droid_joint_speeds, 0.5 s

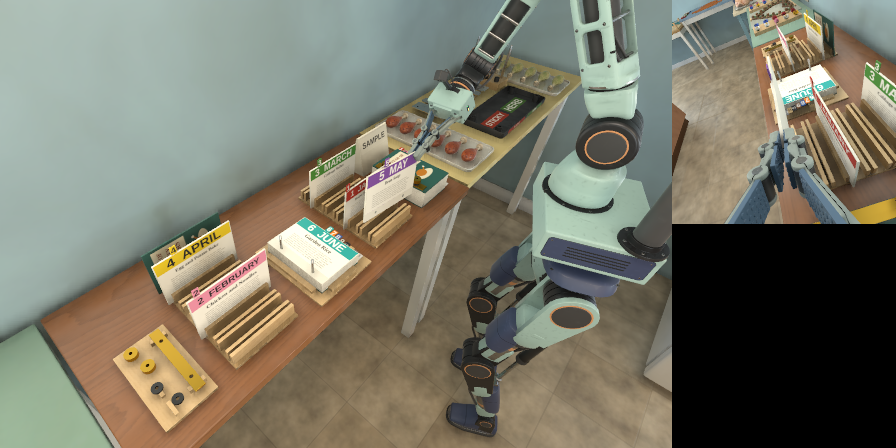R joints 13 24 -26 131 67 74 30, 405 0 206, 32 76 -57, 90 -43 -7, 3. Torso joints 430. Base. Camera 317 851 744, 24 -68 -69, -94 -35 2

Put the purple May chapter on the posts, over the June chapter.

[0.04, 0.24, 0.18, 0.16, 0.52, 0.16, 0.13, 1.00, 0.000, 0.000, 0.000, 0.000]
